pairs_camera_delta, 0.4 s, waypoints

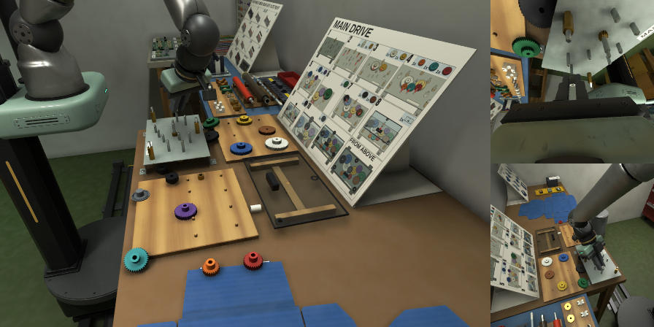R -174 -147 782, -38 48 79, -72 38 -58, 11. Base. Camera 362, -2 -85 -53

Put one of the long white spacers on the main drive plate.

position x=+1 y=+19 z=+12 grip=-3 | base forward=+0 left=+0 turn_left=+0.0
